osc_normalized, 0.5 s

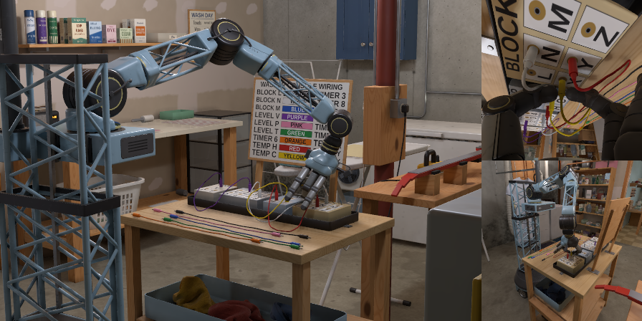R 698 -341 86, -5 40 -92, -99 -13 0, 11, tips 0 -18 158, 30 120 161, 0 16 160, -30 122 159. Base. Camera -1437 -1425 607, 83 53 -16, 53 -85 -1

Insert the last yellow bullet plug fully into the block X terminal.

[-0.019, 0.031, 0.080, -0.253, -0.042, -0.006, 0.97, 0.000, 0.036, -0.003, 0.000, 0.008, -0.008, 0.000, -0.040, -0.002, 0.000, 0.000, 0.000, 0.000, 0.000, 0.000]
